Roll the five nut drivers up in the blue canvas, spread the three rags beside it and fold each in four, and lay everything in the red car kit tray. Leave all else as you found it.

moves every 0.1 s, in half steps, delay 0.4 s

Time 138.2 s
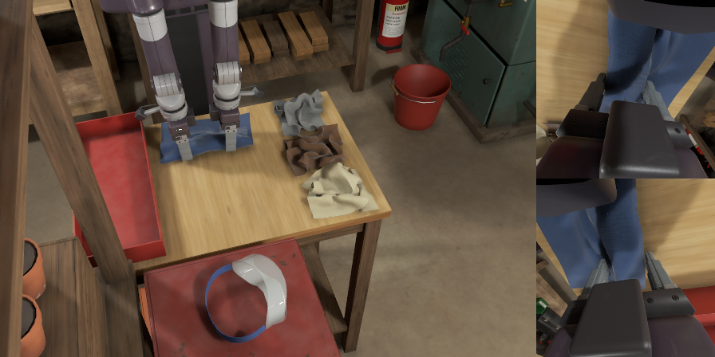C548 R434770516506600502525500403067e420647535 L463771526493600499475500597068e468648551

hold
hold
R499498502500500500497 L502498501500500500497
hold
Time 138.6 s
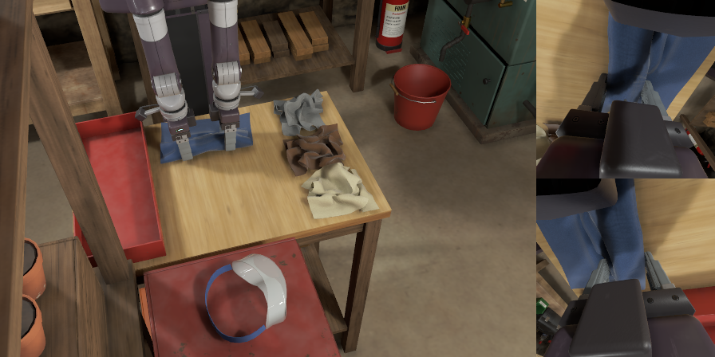C548 R434771516506600502525500403064e420647535 L463771526493600498475500597062e468649551

R500498500500500500497 L500498500
hold
hold
R500498503498500499497 L499498502498500499497
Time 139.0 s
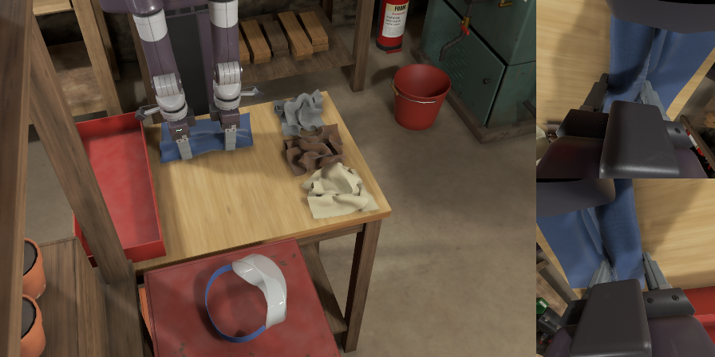C548 R434771516506600502525500403058e420647535 L463771526493600498475500597059e468649551

hold
R500498500 L500498500500500500497
hold
hold
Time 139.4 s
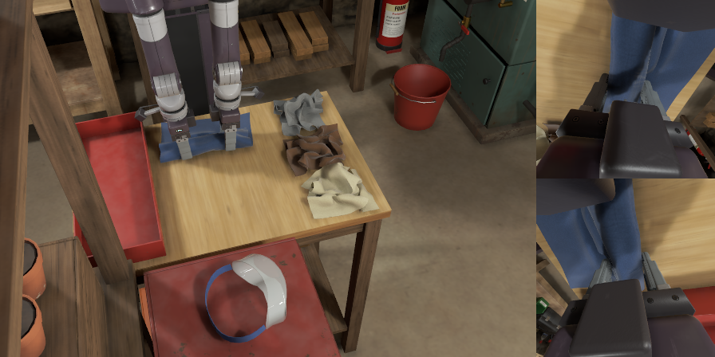C548 R434771516506600502525501403055e420647535 L463771526493600498475500597059e468649551

hold
R500498503500500500497
L500498503500500500497
hold
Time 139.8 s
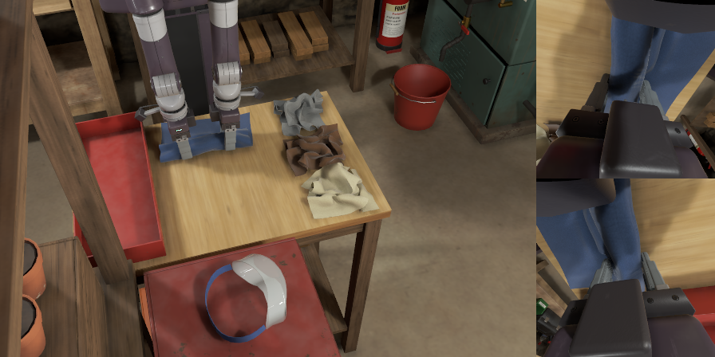C548 R434770516507600502525500403053e420647535 L463771526493600498475500597055e468649551

hold
R499498502
L500498500
hold
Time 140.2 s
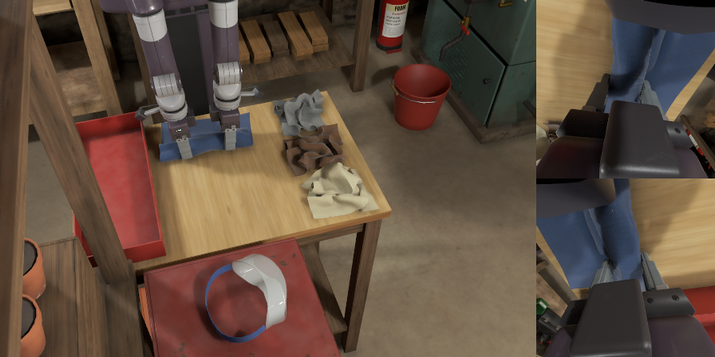C548 R434770516507600502525500403052e420647535 L463771526493600498475500597054e468649551

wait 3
R500496500491500498500 L500494500491500498500
R501494498485500496500 L500492497484500497500
R503492497483498496500 L500492500483500496500
R500494497484498497500 L500492500484498494500
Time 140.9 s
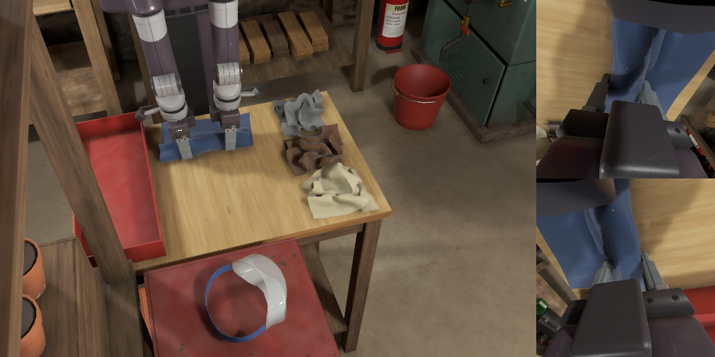C548 R434771516507600502525500403052e420647535 L463771526493600498475500597054e468649551

R498494499483500496497 L500494500485500496497
R497494500480500493500 L502494501483500496500
R496492502475500492500 L502490501480500496500
R492496509472500492497 L500492503477500493497
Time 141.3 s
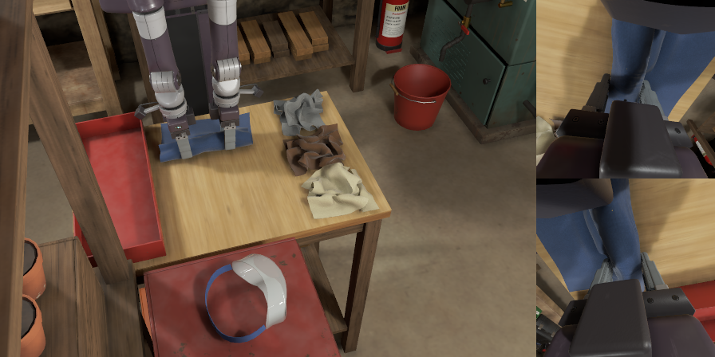C548 R435770515509599494525492403051e420646536 L463770525495599489476509597053e467647553

R494496508470500493500 L500490503472500492500
R493498505473500495497 L502492504472500492497
R495496503474500496500 L502494501475500492500
R496498502475500495497 L503494500477500493497
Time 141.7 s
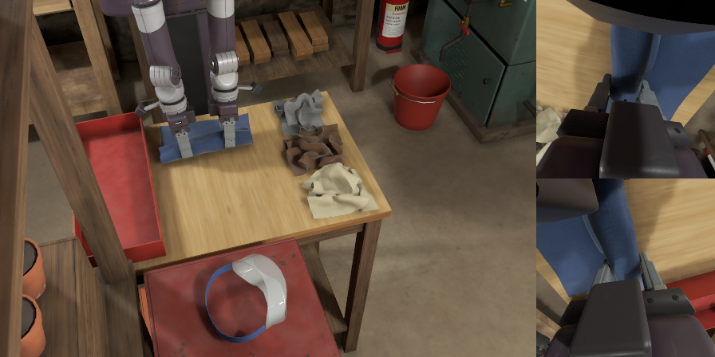C548 R435768513512598481524479405049e416647545 L463769524499597476475523594050e466648562

R502496501474498491500e499510517 L501492498474500494500
R502494504471498491500 L502492501470500493497
R502496504471498491500e513512503 L500492503470500493500
R497496503470500493500 L499494504470500493497
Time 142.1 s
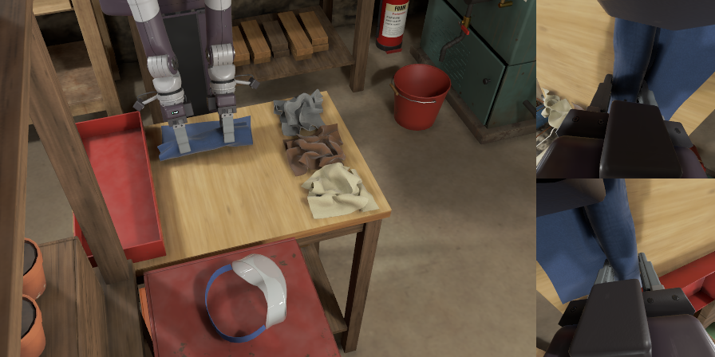C548 R434767514516591461523458412044e409652562 L463767524504590458477542588046e464650572

R499494504470500493500e514520502 L500492503470500493500
R497494503472500492500 L500492503472500492500
R499496502483500496497e514516496 L502494501481500494500
hold
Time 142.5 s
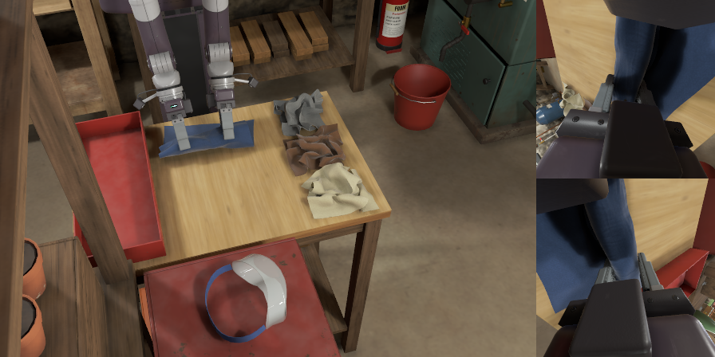C548 R435766513521580444520440423043e409654566 L463766524508580440480560577041e462653576

hold
L499500502500500500503
hold
hold
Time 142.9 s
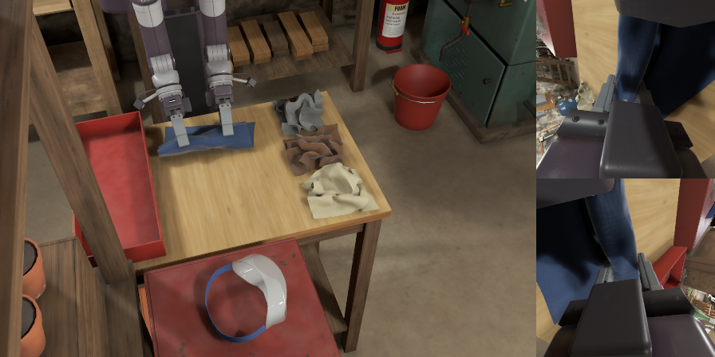C548 R435765514525567430517426435042e411659566 L463765524512566426483575564038e459658578

hold
hold
hold
R498492506503500500503 L498492506503500500503
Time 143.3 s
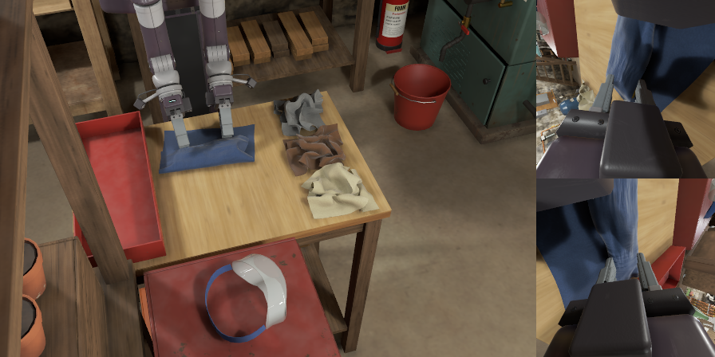C548 R435765514525566430517425436040e412659566 L463765524512566426483575564041e459659578

R498486512506500502507 L497486510507500501506
R497480513509500502500 L497480513510500503500
R498476514513500503503 L498476514513500503503
R498476512516500503500 L498476512516500503500
R498478509517500504500 L498478509517500504500
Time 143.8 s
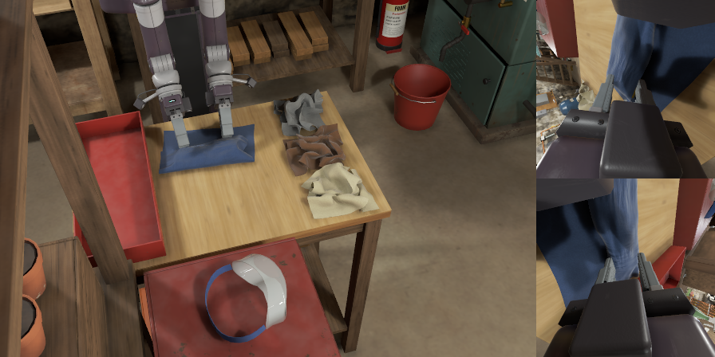C548 R435764514525567430517426435043e412658566 L463764524512567426483575565044e459658578

R499478504517500504500 L499478504519500506500
R499480502519500506503 L500478500522500505503
R500480500523500507500 L501480498525500505500
R500480500529500506500 L503480497528500508500
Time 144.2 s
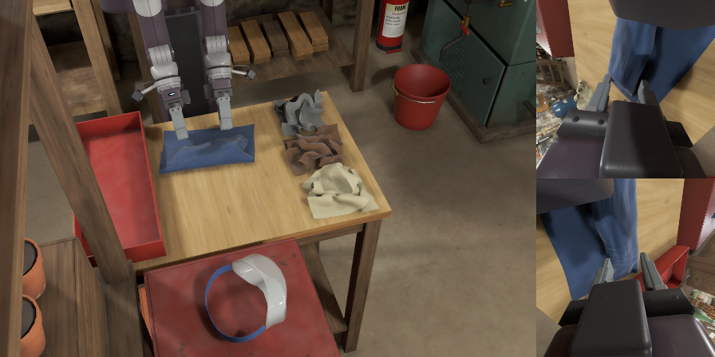C548 R434760517524574437518433429050e411650566 L463760526510573433482568571050e460650579

R500480500532500509500 L505480497530498507500
R500480500532500509503 L504480495532500509503
R500480500532500509500 L504482495532500509500
R498482499530500507500 L504482495530500507500
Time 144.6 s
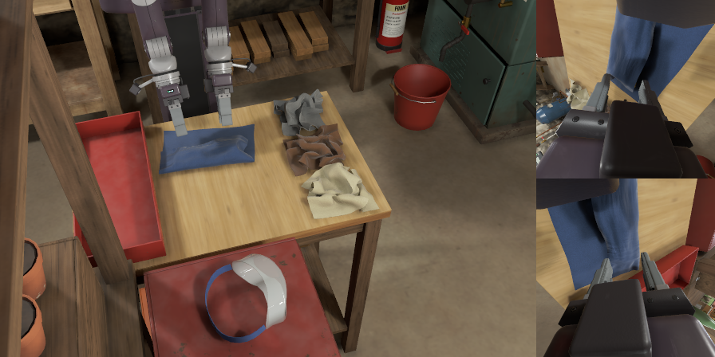C548 R434756517520583448521444419053e409642565 L463756527507583445480555581053e462642578

R498490499520500504500 L501490498519500506500
R499496502509500502500 L500494500509500502500
Le500494484
hold
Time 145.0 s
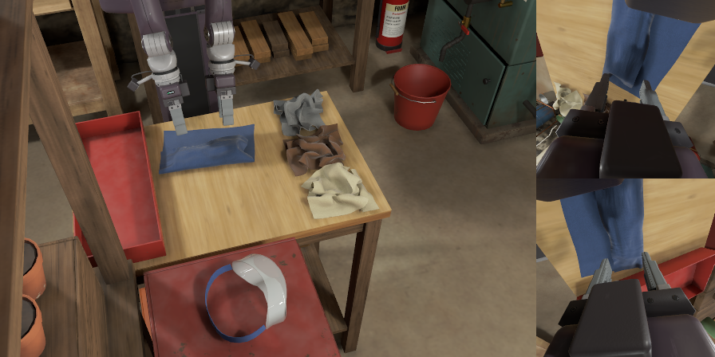C548 R434751516515594469524466409056e411634558 L464752525502594466477533591056e466633571

hold
R501498498504500501500 L501498498503500503500
R503492497513500503500 L503494497512500505500
R501488498520500504503 L504490495519500506503
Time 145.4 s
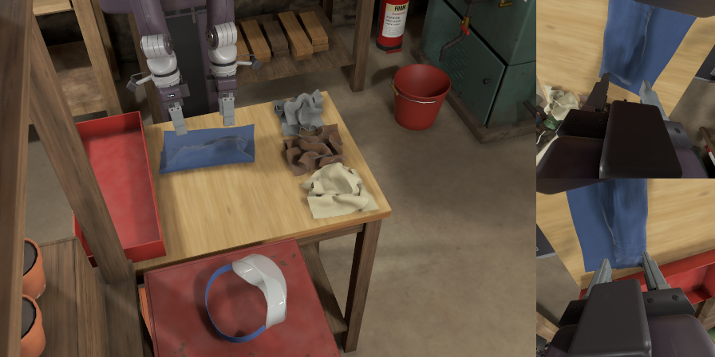C548 R434750516513597478524476406056e413630551 L464750525499597475476524594056e466629564

R500490500522500505500 L504490495522500505500
R500488500522500505500 L504488495522500505500
R499488502517500504500e498500490 L503486497517500504500e511518525
R499488502513500503500 L501488498513500503500
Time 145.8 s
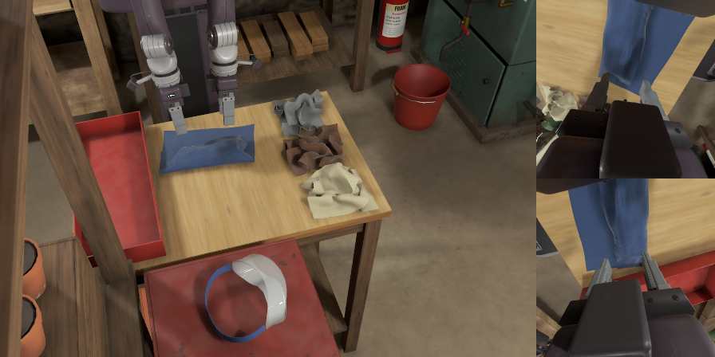C548 R434749516512598482525480405056e415628547 L464749525498598479476520595056e467628561

R499494502509500502500 L503490503509500502500
L500494500504500501500
hold
hold
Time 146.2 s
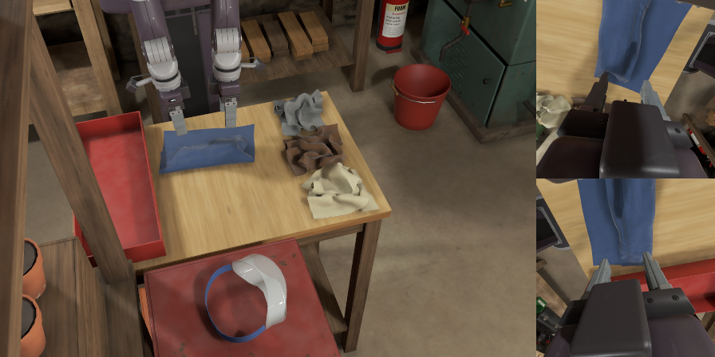C548 R434748515508600498525496403059e416626542 L465748523494600494475504597059e469628557

hold
hold
L497506500491502498497
L493514499482504493500
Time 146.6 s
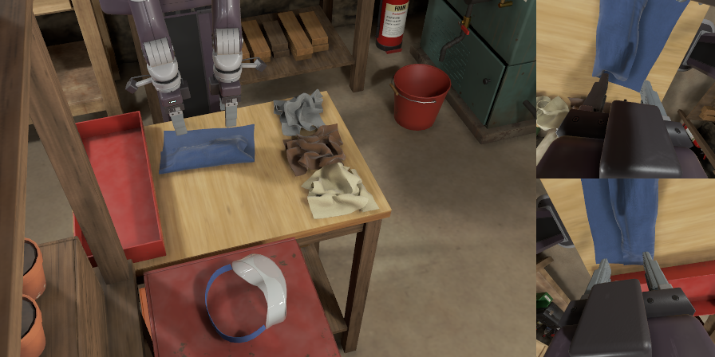C548 R433747515507600502525500403059e415627541 L465747524493600499475499597059e470630559

L493522499478504489497
L491526498475504489500
L488524498477504491497
L487522500480506493500
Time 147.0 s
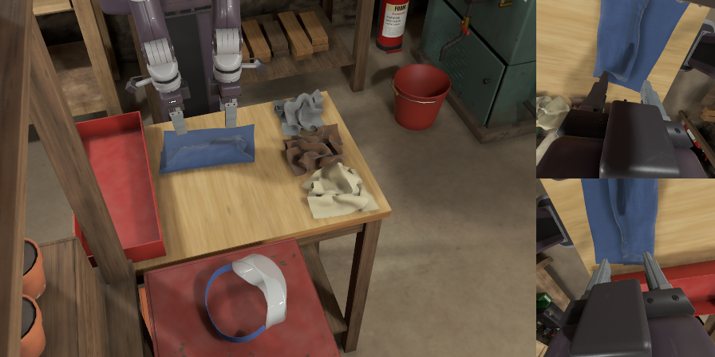C548 R434747516507600502525500403059e415627541 L465748524494600496476502597056e470630559

L493522502482504493497
L495526506487502494500
L499526504491500495497
L500526500
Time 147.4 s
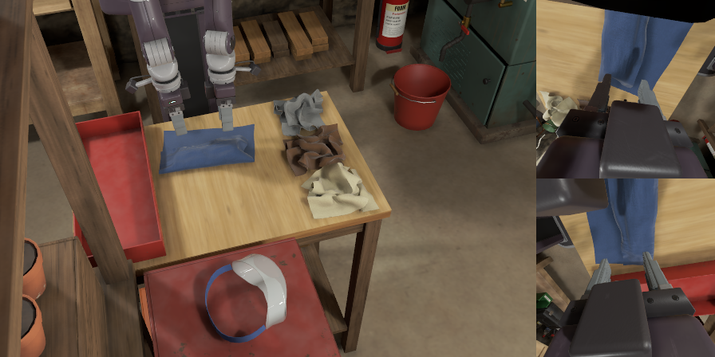C548 R434747515507600502525500403059e415627541 L463753522500598480480520596050e465633562

L501524498498500499497
L503522497
L503518497500500500497
L500514497
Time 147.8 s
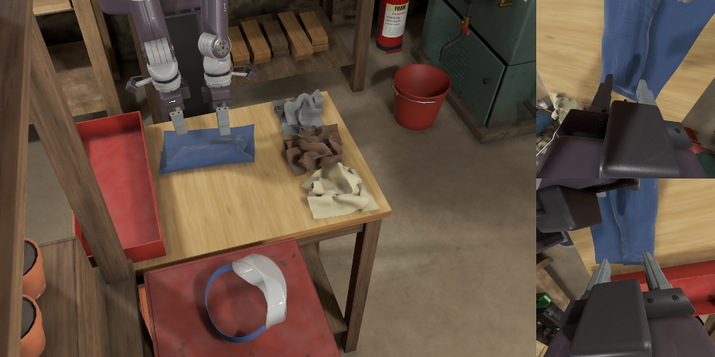C548 R434747516507600502525500403059e415627541 L461759522504595470483530594044e464644574

L500508497500500500497
L500502500
L500498503500500500497
L500498503
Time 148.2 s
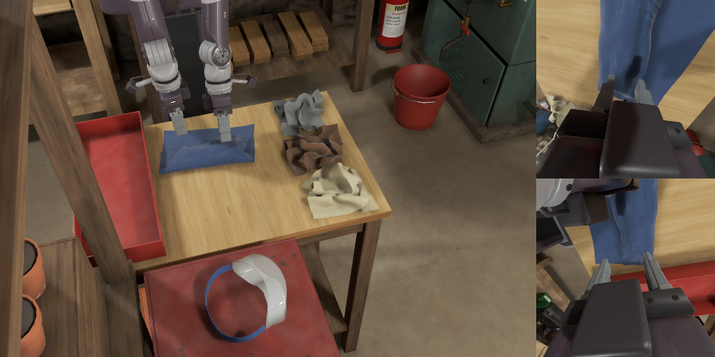C548 R434747515507600502525500403059e415627541 L462764521505595469483531594038e464649573

L499498502499500502497
hold
L500498503500500500497
hold
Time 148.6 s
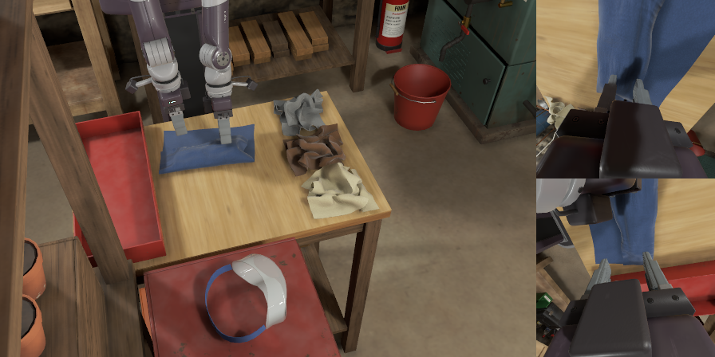C548 R434747515507600502525500403059e415627541 L462765521505595470483531594032e464650573

hold
hold
L500500500
hold
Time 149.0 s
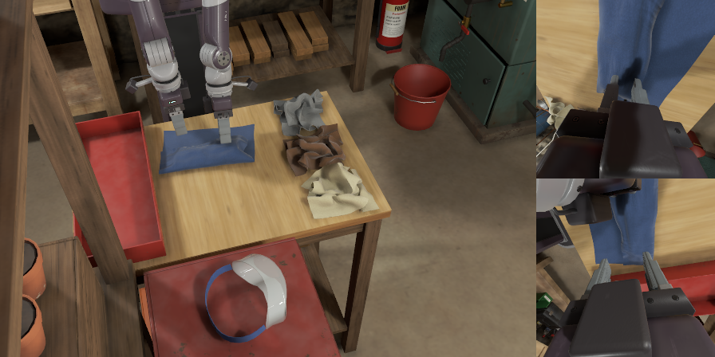C548 R434747515507600502525500403059e415627541 L462765521504595469483531594026e464650573

hold
L500500503
L500502503
hold
L499500502
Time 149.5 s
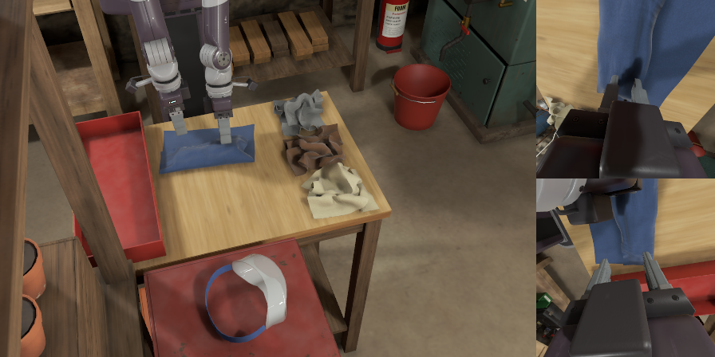C548 R434747515507600502525500403059e415627541 L462765520504595469483531594026e464650572

L499500502498500499495
L499502504
L499502504500500500496
L499500504
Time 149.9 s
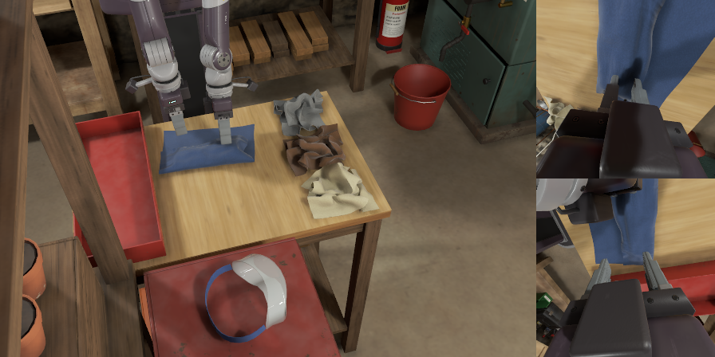C548 R434747515507600502525500403059e415627541 L462765520504595469483531594026e464650572

L499500504500500500496
L499502504
L499502504500500500497
L499502507
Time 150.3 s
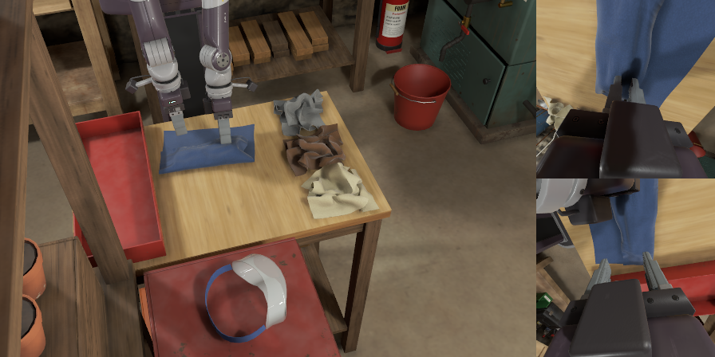C548 R434747515507600502525500403059e415627541 L462766521505595469483531593016e464651573

L499502507500500500497
hold
L499502504500500500497
L499502504
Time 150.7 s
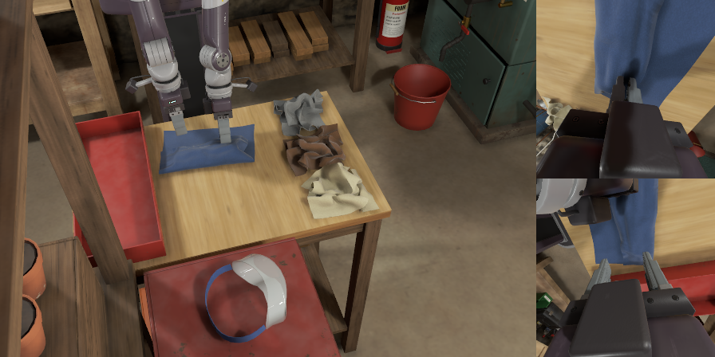C548 R434747515507600502525500403059e415627541 L462766521505595469483531594009e464652573

L498500506
L499500504
hold
hold
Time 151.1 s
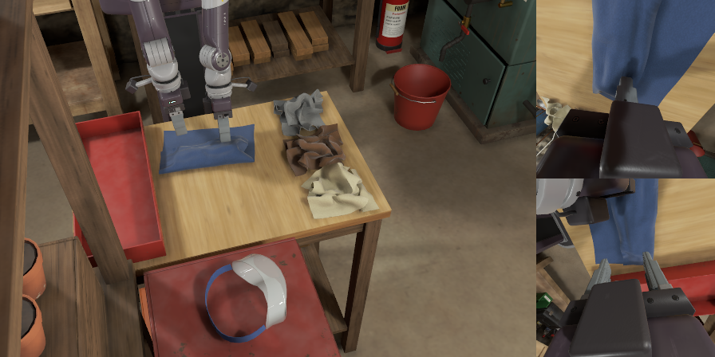C548 R434747515507600502525500403059e415627541 L462767522505595469483531594000e464652574

L500490506492500501510
L501482511484500500500e503504552
L501484511487500500500e501498533
L500494506e498494499
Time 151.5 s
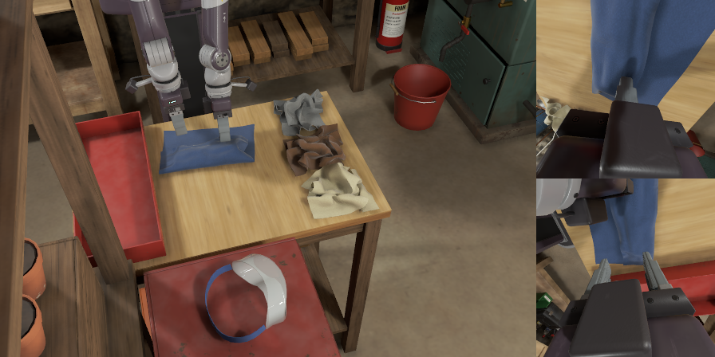C548 R434747515507600502525500403059e415627541 L461767522505595469483531594000e464652574

Re500500497 Le496492483
Re499502502 Le497492482
Le496492486
Re500502500 Le496490483
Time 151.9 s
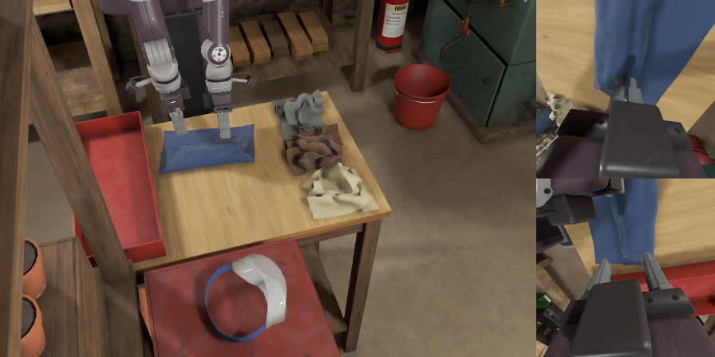C548 R434747516507600502525500403059e415627541 L462765524505593463483538591010e464652581

Le496492481
Re500502500 Le497492479
Re502502501 Le495490478
Re500504500 Le495490475
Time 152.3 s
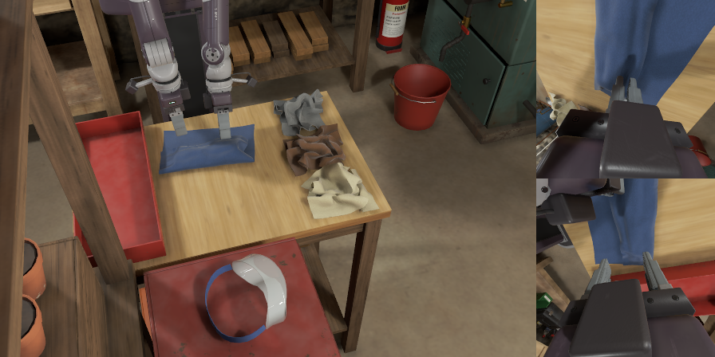C548 R434747515507600502525500403059e415627541 L462765523505593463483538591010e464651578

L500496503496500499510e495492488
L502490510486498498500e497500519
Re500502500 L503486515477498496500e498506548
L501490517473500495500e497516544
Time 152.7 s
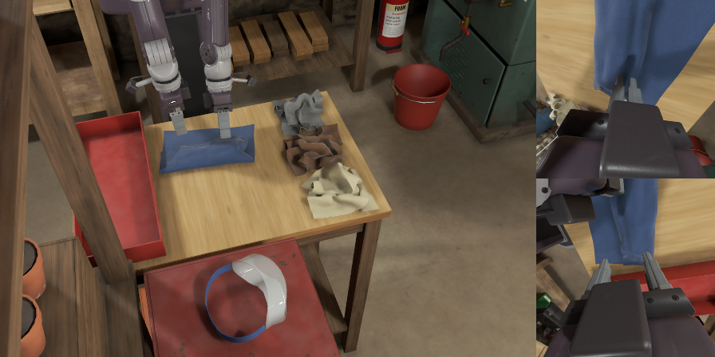C548 R434747515507600502525500403059e415627541 L462765524505593463483538591010e463649574

L503496515470500495505e494520526
Re501502498 L504504514467500496500e491528516
L504504511467500496500e488534505
L504506511468500494500e486536498
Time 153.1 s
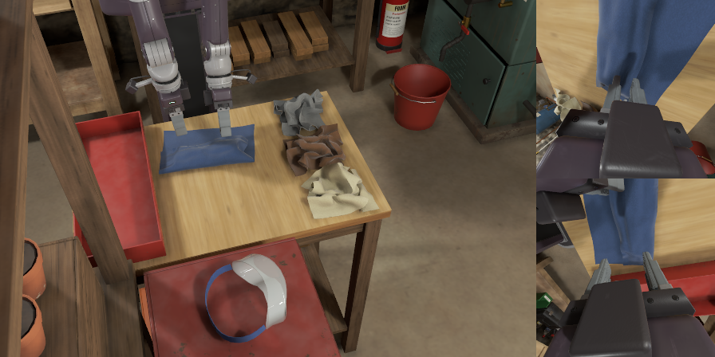C548 R433747515507600502525500403059e415627541 L462763525506589454483546587020e463648577

Re500502500 L502506513474500494505e486536498
L504504511480500496500e490530494
L503504505487500497500
L503506500
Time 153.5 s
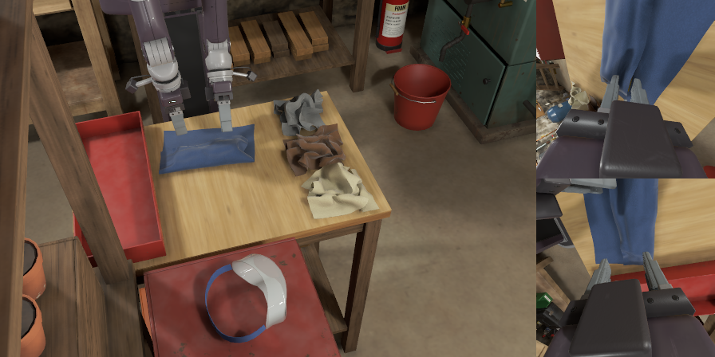C548 R434747515507600502525500403059e415627541 L463764528509576435485565574025e461653581

L502504494
L505504491e503506481
L505504488e502506476
L503504490
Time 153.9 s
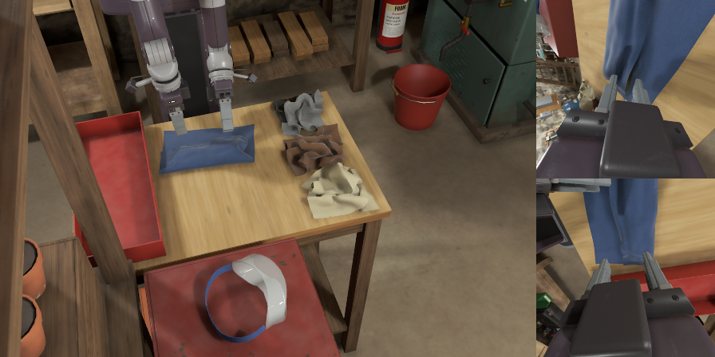C548 R434747515507600502525500403059e415627541 L463765529511565425487576563030e458659580

L502502491
hold
hold
L500496500
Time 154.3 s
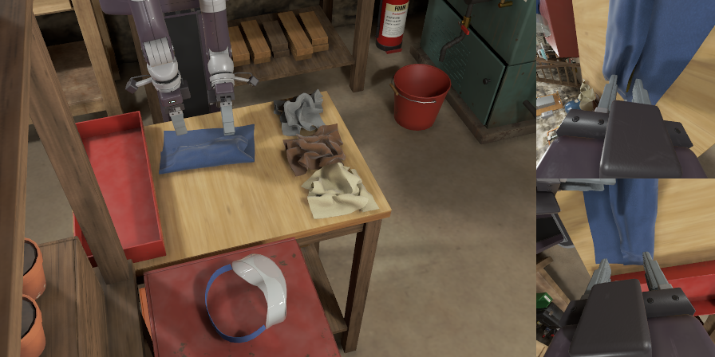C548 R434747515507600501525500403059e415627541 L464766527512564424488577563030e459661578

hold
L501494498
L501492496
L501490496
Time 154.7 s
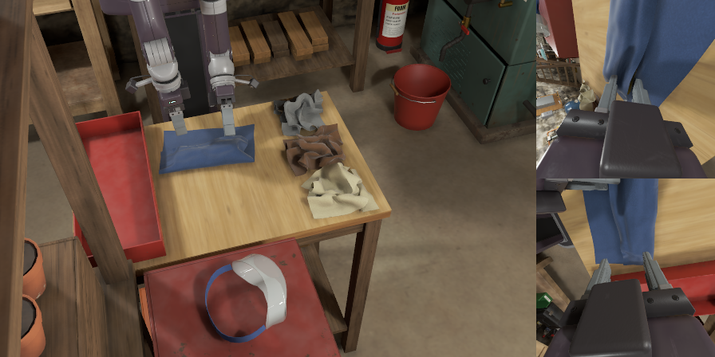C548 R434747515507600502525500403059e415627541 L465767526512564424487576563030e459661577

L501488496
L501488496
L501488496
L502488494
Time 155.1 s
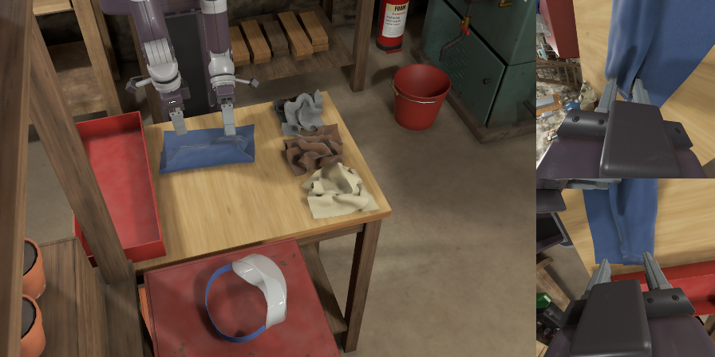C548 R434747515507600502525500403059e415627541 L465766525512564424488576563030e459660577

L502490491
L502492491
L502490491
L502492494
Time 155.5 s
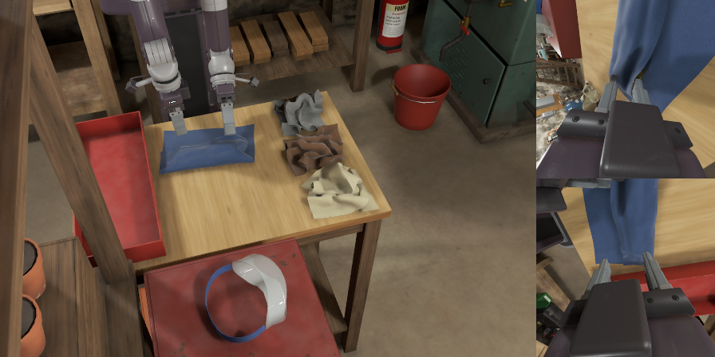C548 R434747515507600502525500403059e415627541 L465764524512564424488576563030e460658577

L501494496
hold
L500498500
hold
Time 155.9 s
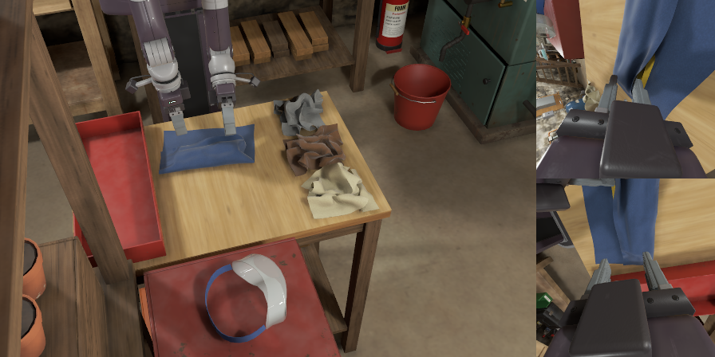C548 R434747515507600502525500403059e415627541 L466762522512564424488576563030e461657576

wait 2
L500498500499500502497
L500500500
L500502500
L500502500500500500494
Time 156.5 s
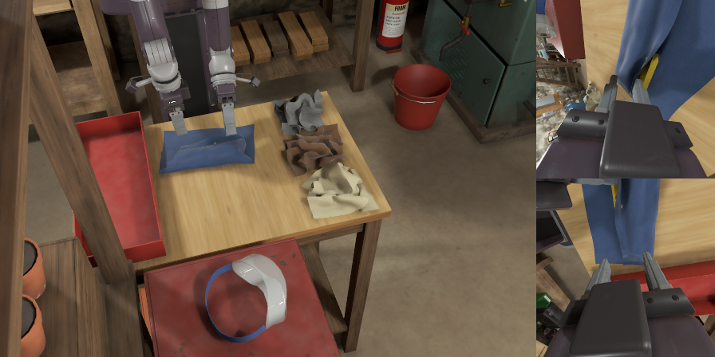C548 R434747515507600502525500403059e415627541 L466762521512564424488576563030e461657576

L500502500
L500504503500500500495
L499504504
L498504506500500500494
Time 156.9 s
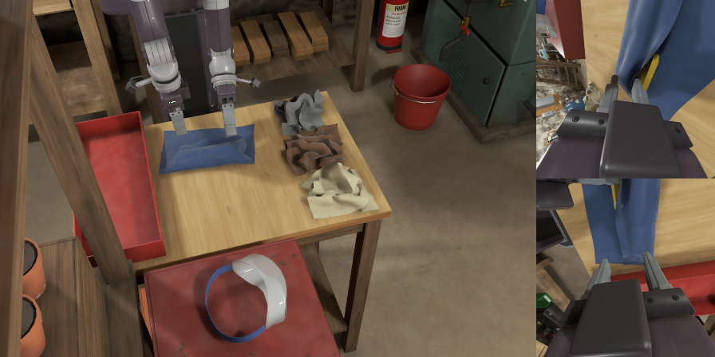C548 R434747515507600502525500403059e415627541 L466762520511564424487577563021e461657576

L498504506
L499504507
L499504507
L499504507500500500497
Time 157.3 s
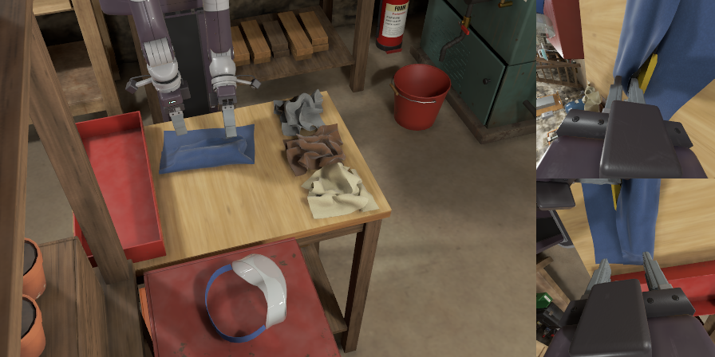C548 R434747515507600502525500403059e415627541 L466763520511564424487577563010e461658576

L498502506
L499502504500500500497
hold
hold
